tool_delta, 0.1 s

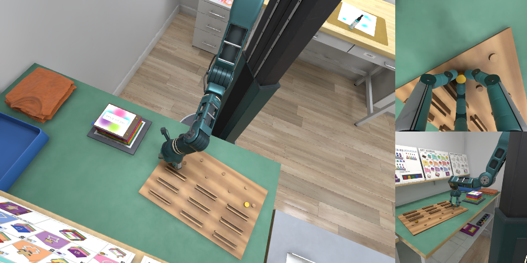R 21 839 269, -1 100 0, 100 1 1, 19, tips 0 -17 153, 15 8 153, -16 9 153. Base. Camera 863, 14 89 44, 99 -15 0

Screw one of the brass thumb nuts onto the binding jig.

R500500498500500500482t500512493i484491490m515491491 B500500500
